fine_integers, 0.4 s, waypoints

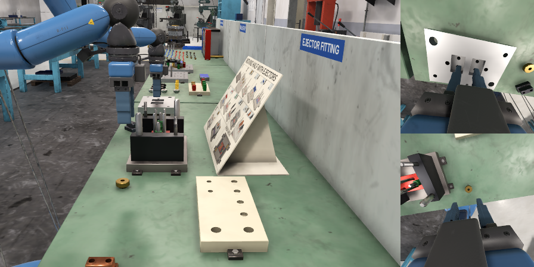R 461 -195 178, 1 1 -100, 0 -100 -1, 44. L 482 498 85, 0 0 -100, 0 -100 0, 29. Base. Camera 589 -1006 398, 5 95 -31, 100 -4 2
46069,-19525,17845,-31339,58,-81,4374,48203,49786,8506,31385,1,-65,2899,0,0,0

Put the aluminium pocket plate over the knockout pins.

43974,-22330,18212,-31398,63,4,4374,48245,49755,8459,31417,0,-1,2899,-5,20,2
